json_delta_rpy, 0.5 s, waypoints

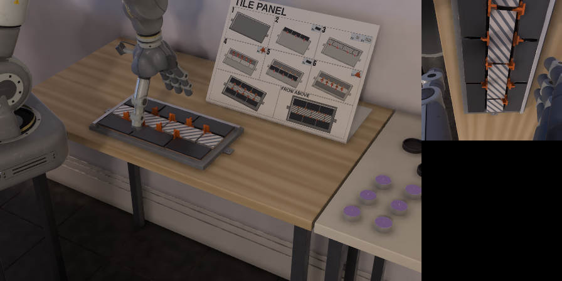R 460 60 97, 7 3 -100, 93 36 8, 152, tips 0 -92 177, 30 91 177, 0 89 179, -30 91 178. Base. Camera -239 -1129 906, 49 67 -56, 80 -60 -2

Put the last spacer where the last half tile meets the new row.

{"arm": {"position": {"x": 11.3, "y": 16.8, "z": 7.8}, "rotation": {"roll": -0.1, "pitch": 0.2, "yaw": 5.6}, "grip": 0.83, "thumb": {"thumb_x": 0.0, "thumb_y": 15.7, "thumb_z": -0.9}, "index": {"index_x": 0.0, "index_y": -21.7, "index_z": 0.5}, "middle": {"middle_x": 0.0, "middle_y": -19.3, "middle_z": -0.3}, "ring": {"ring_x": 0.0, "ring_y": -20.0, "ring_z": 0.4}}, "base": {"forward": 0.2, "left": 0.0, "turn_left": 0.0}}
